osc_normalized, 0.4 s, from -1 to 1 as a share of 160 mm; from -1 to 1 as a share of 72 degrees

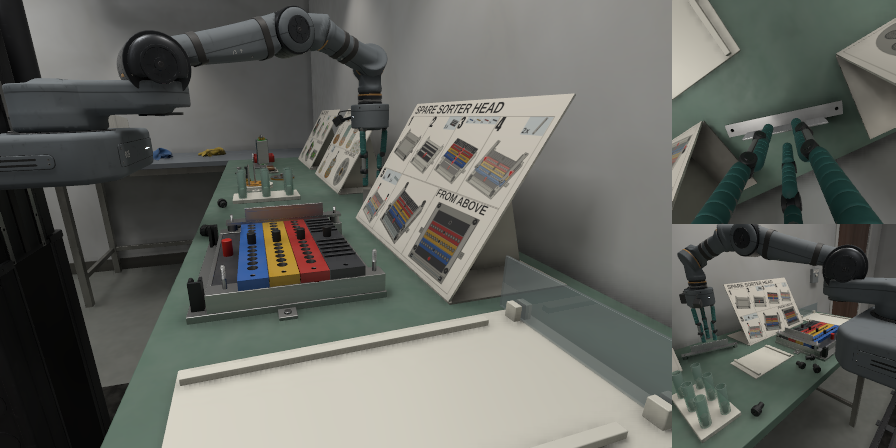R 688 212 71, 1 0 -100, -21 98 0, 34. Base. Camera 373 -729 248, 21 93 -30, 97 -23 -2

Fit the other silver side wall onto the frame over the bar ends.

[0.011, -0.001, -0.215, 0.000, 0.000, 0.000, 0.61, 0.000, 0.000, 0.000]
